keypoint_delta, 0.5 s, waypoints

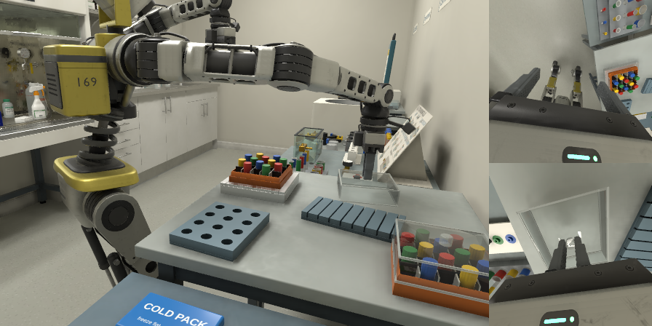R 338 278 874, 0 100 0, -22 0 -98, 17. L -84 11 1218, 0 100 0, 64 0 -77, 110. Base. Camera 337, 1 28 96, 100 -3 0

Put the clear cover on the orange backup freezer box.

R492450501496501484503501517 B500500500
